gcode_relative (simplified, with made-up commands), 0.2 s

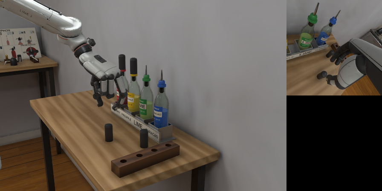R 560 -157 149, 0 0 -100, 53 -85 0, 48, tips 21 32 176, 34 101 178, 9 101 178, -14 57 94, -31 55 84. Base. Camera 91 -1099 507, 53 80 -30, 83 -55 -1

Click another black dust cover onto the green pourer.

G91 G1 X-4.0 Y-2.6 Z-27.1 A0.0 B-0.1 C-2.5 S48.2
